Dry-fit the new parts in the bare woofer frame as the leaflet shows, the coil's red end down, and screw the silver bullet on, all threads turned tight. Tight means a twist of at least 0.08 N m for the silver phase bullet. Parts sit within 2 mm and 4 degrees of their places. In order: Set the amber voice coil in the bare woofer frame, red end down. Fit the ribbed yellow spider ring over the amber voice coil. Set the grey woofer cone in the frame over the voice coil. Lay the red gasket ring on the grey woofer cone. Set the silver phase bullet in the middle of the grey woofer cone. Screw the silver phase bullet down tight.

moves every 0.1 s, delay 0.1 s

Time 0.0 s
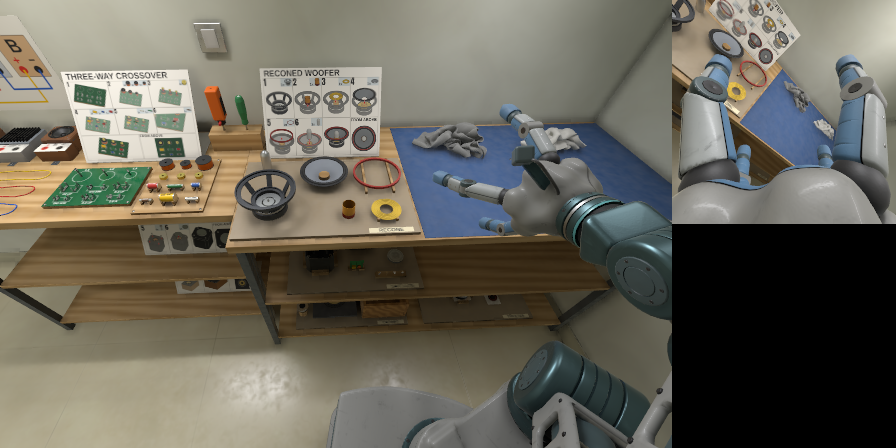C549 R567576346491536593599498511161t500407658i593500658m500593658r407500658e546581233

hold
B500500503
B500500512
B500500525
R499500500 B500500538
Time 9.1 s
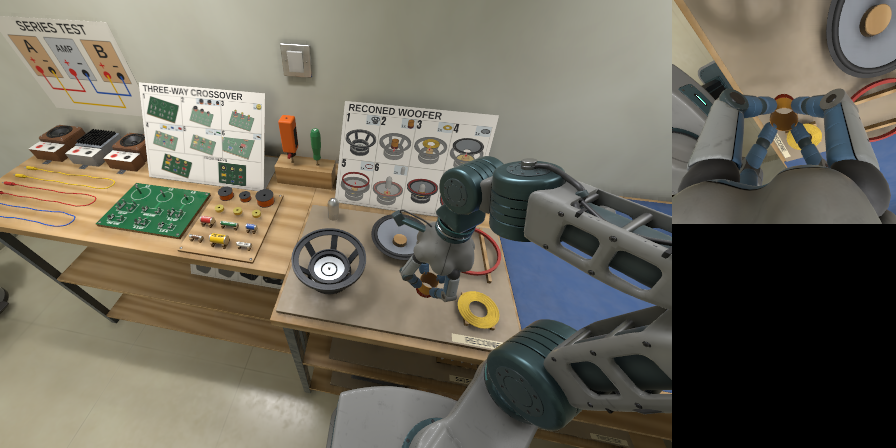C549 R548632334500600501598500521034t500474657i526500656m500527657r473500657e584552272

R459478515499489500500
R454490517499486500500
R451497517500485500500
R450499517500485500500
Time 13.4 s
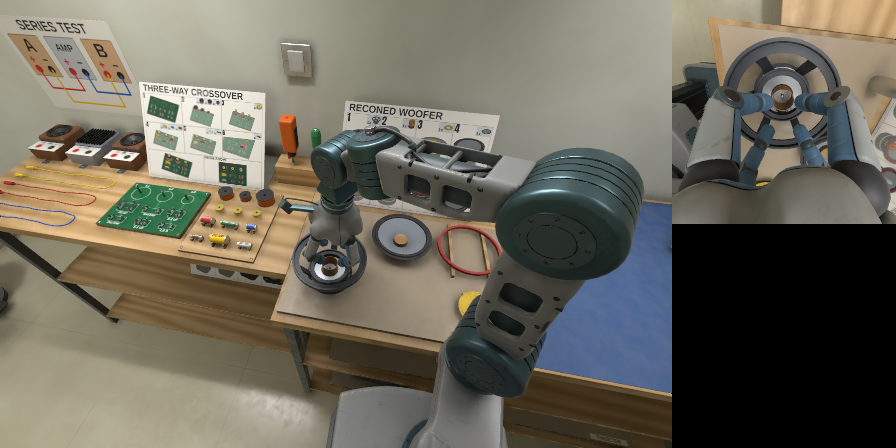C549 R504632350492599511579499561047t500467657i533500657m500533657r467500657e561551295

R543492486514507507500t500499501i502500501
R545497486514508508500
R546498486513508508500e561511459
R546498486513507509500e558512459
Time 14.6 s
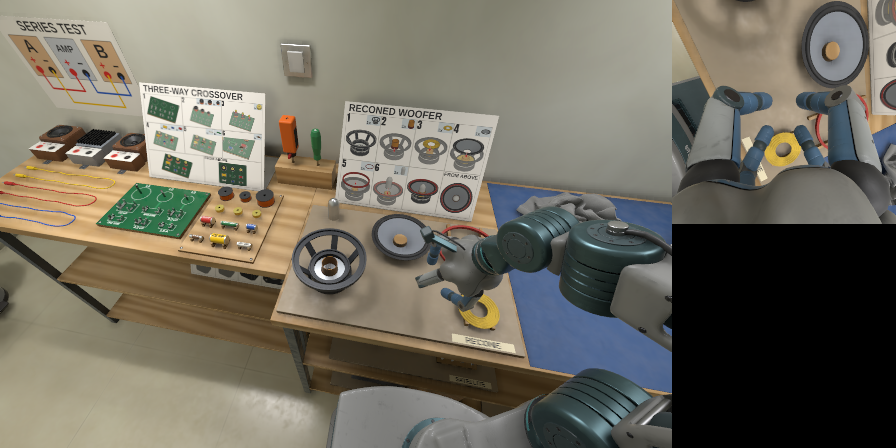C549 R561637333488594531595502531050t500466658i535500658m500534657r465500657e593553249

R542517489484508493500
R540517489485508493500
R537517491486507493500
R527516494488505496500
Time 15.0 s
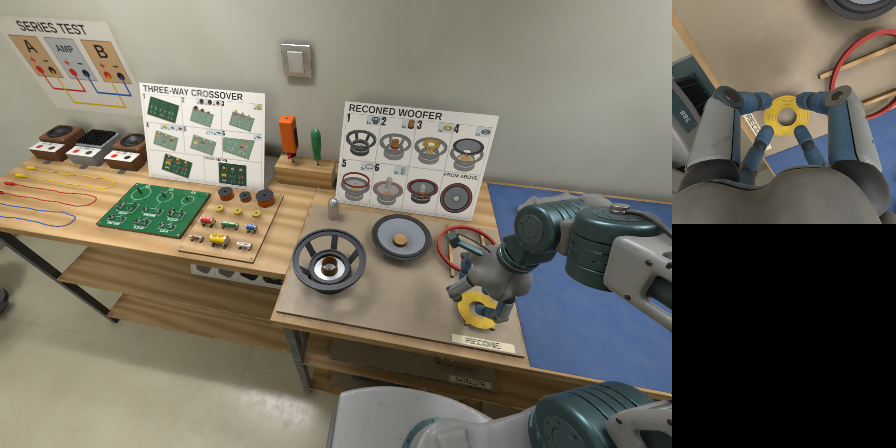C549 R579644327499600510598499520050t500466658i535500658m500534657r465500657e589551255

R516515497491503499500
R507510499494501500500
R502504499
hold
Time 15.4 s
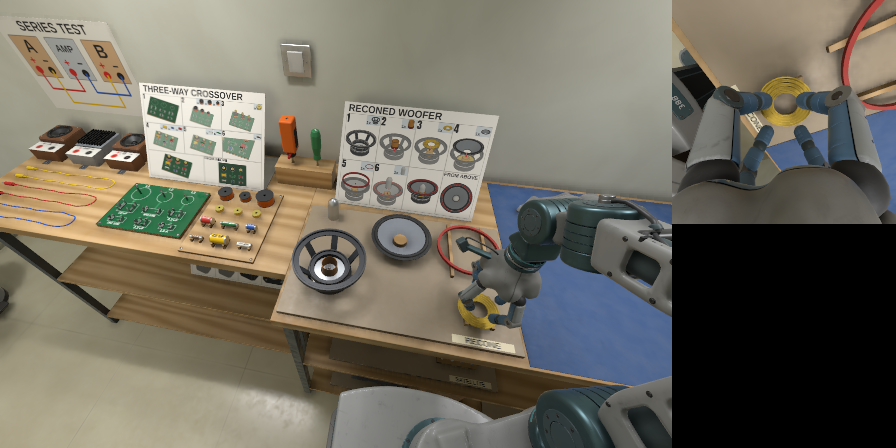C549 R583649326500600500598500518050t500466658i535500658m500534657r465500657e588551262

hold
hold
R500505502t500488500i511500500m500512500r488500500
R501510503t500482500i518500500m500518500r482500500
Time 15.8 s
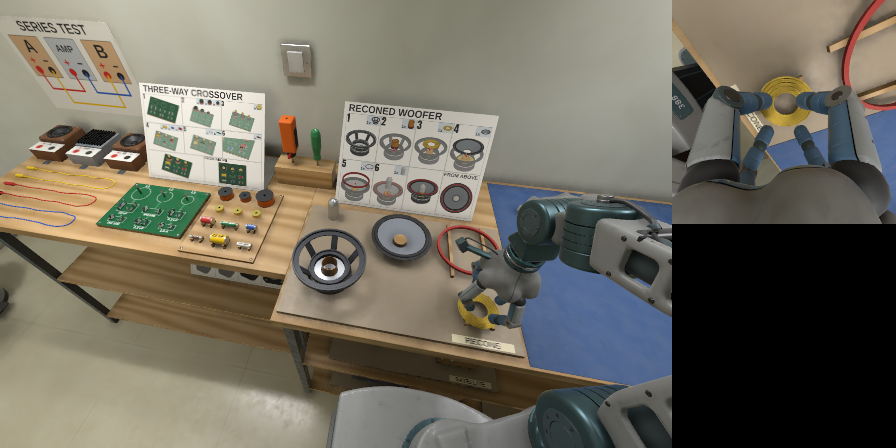C549 R583649326500600500598500518054t500463658i537500658m500537657r463500657e588551263

R501513502
R500512501r491500500
R499509500
R500506500i501500500
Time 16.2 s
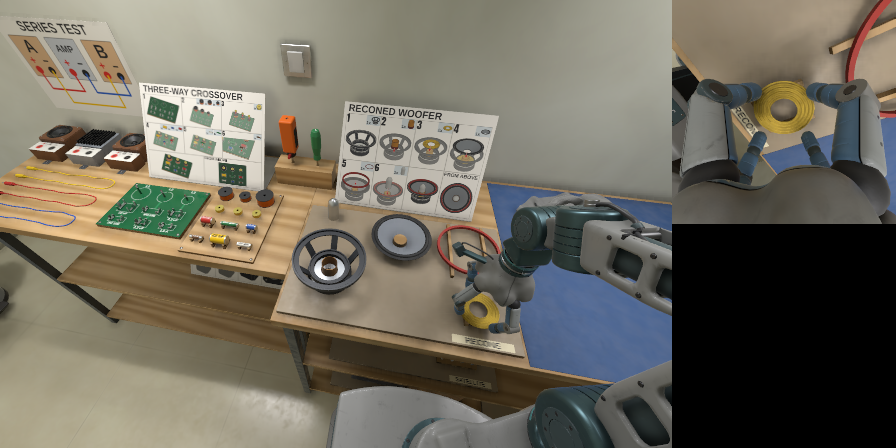C549 R584654327500600500598500518085t500448658i552500658m500552657r448500657e587551266

R500503500
hold
hold
Rt500506500i494500500m500494500r506500500
Rt500512500i488500500m500488500r512500500
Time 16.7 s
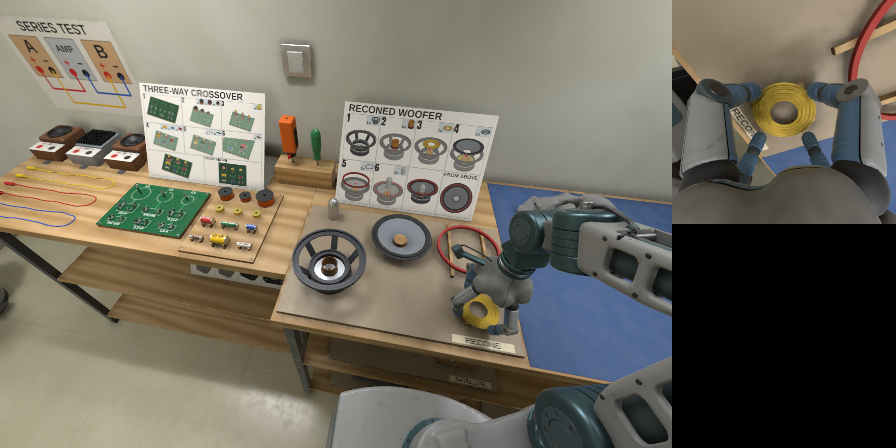C549 R584655327500600500598500518083t500449658i551500658m500551657r449500657e587551266

Rt500512500i488500500m500488500r512500500
Rt500501500i496500500m500496500r503500500
Rt500503499i496500499m500495499r504500499
Rt500506497i491500497m500490497r509500497
Rt500508498i488500497m500488497r512500497
Rt500508498
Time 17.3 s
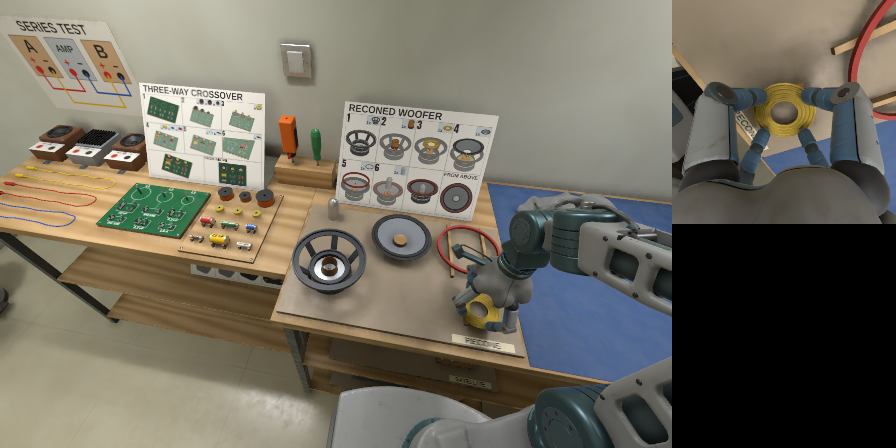C549 R584655327500600500598500518068t500457657i543500657m500544658r457500657e587551266

Ri488500497
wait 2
R498490501
R495479502
R491469502
R487462504
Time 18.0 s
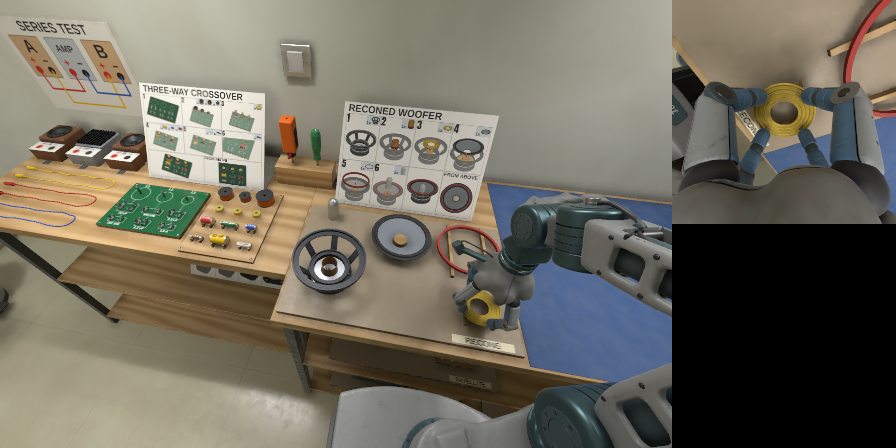C549 R582649327500600500598500518068t500457657i543500657m500544658r457500657e588551262

R476462507500498500500
R465467510499495500500
R456479513499493500500
R450491515499492500500
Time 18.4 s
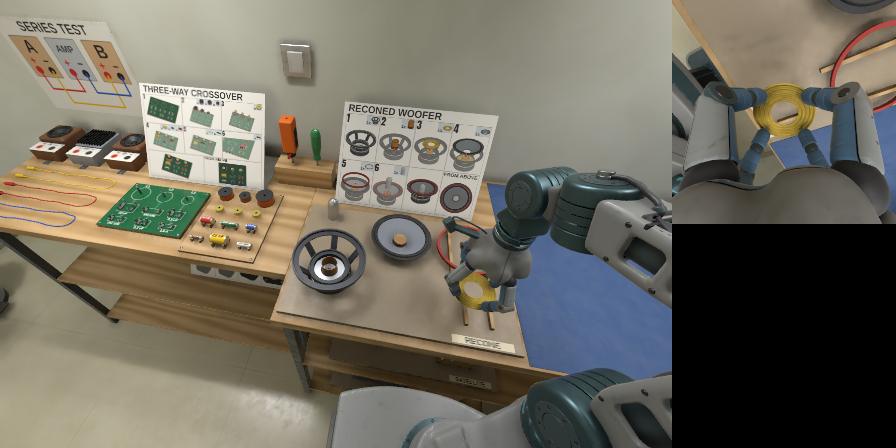C549 R570634331500600501597500523068t500457657i543500657m500544658r457500657e587551264

R448497515500491500500
R448499515500491501500
R448500514500491501500
R448501514500491500500
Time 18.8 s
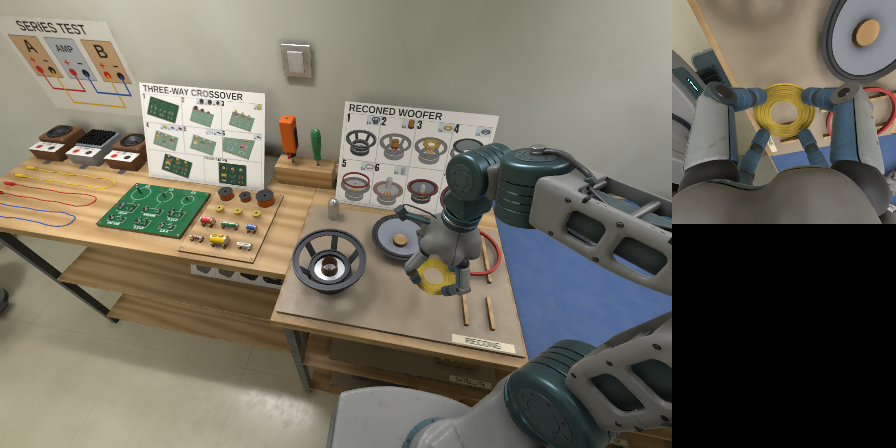C549 R548632337500600500594500535068t500457657i543500657m500544658r457500657e581551278

R448500514500491500500
R449500514500491501500
R449500514500491501500
R449500514500492501500e470508529
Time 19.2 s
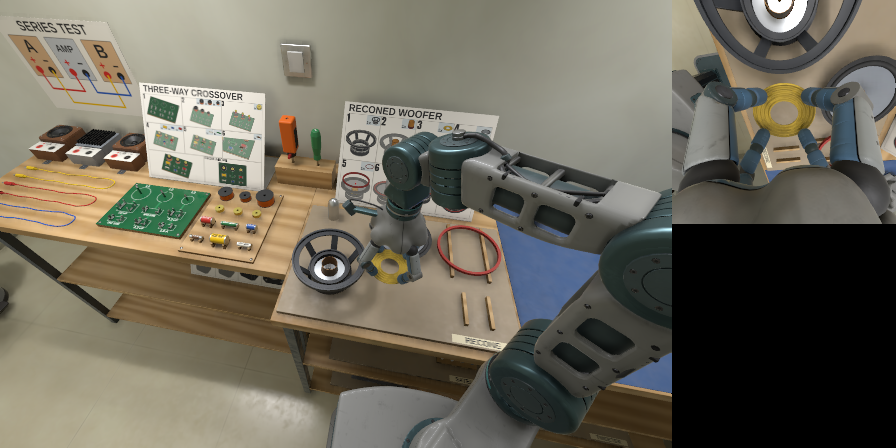C549 R526632343501600500588500548068t500457657i543500657m500544658r457500657e569551292

R450501514501492501500
R454502513501492501500
R460506512501493500500
R468511509500494500500
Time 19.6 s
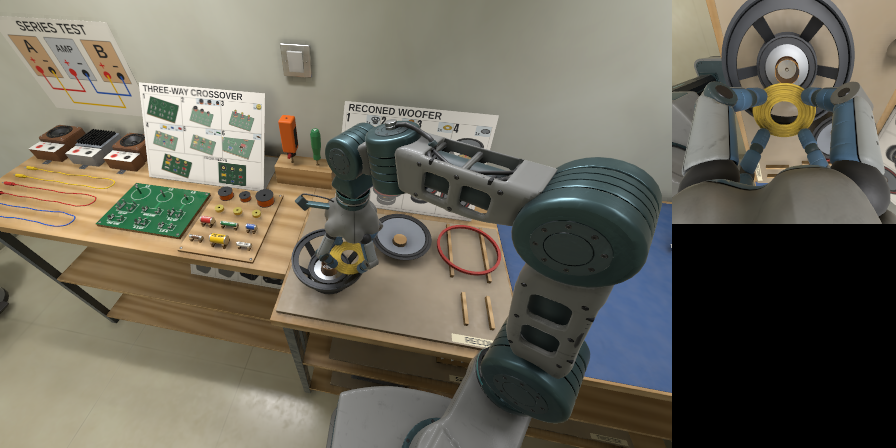C549 R505633349500600500582500558068t500457657i543500657m500544658r457500657e555555303

R482514505
R492516502501499501500
R498514500
R500509500
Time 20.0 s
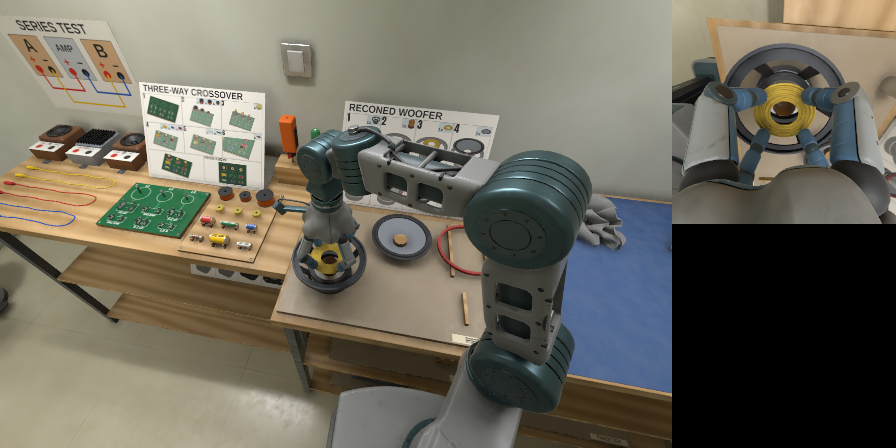C549 R498639351501600500579500561068t500457657i543500657m500544658r457500657e551556306

hold
R501502500
hold
hold
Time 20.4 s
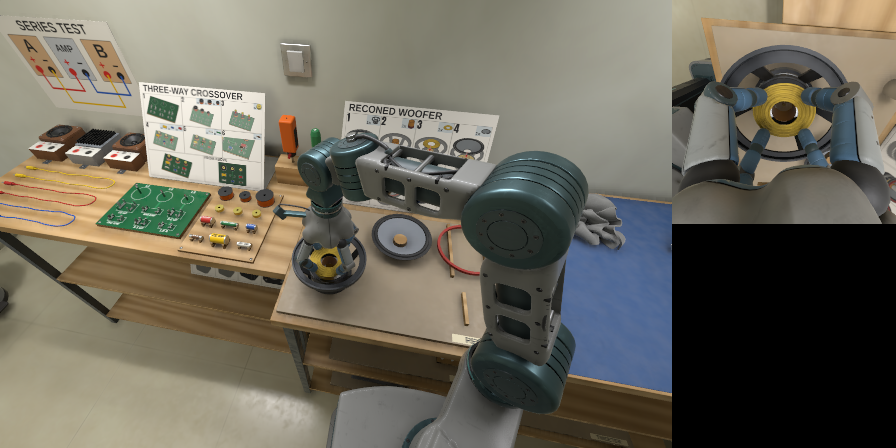C549 R498641351500600500579500561068t500457657i543500657m500544658r457500657e551557306

hold
R500501500
R500502500
R500504500
R500504500
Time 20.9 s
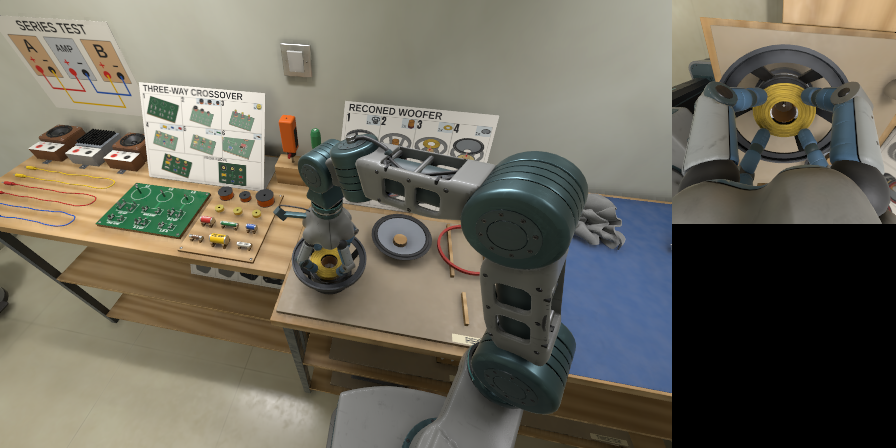C549 R498642351500600500579500561068t500457657i543500657m500544658r457500657e550557306

R500505500
R500505500
R500505500
R500504500
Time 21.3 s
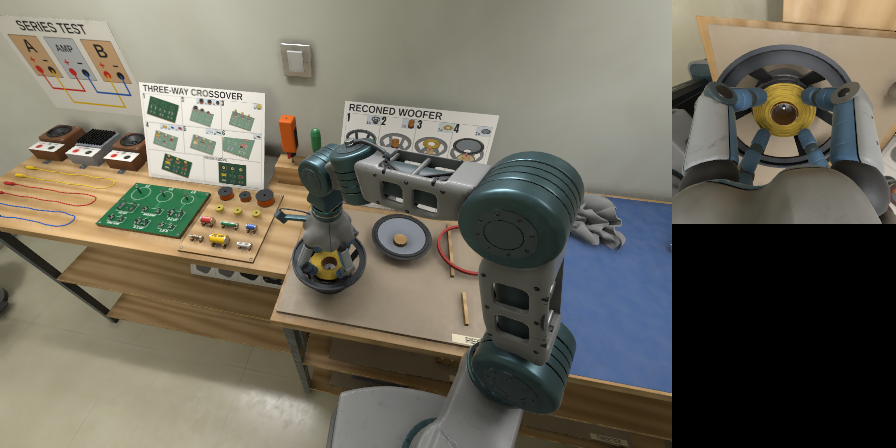C549 R498644351500600500579500561068t500457657i543500657m500544658r457500657e550557307

R500504499
R500505499
R501504500
hold
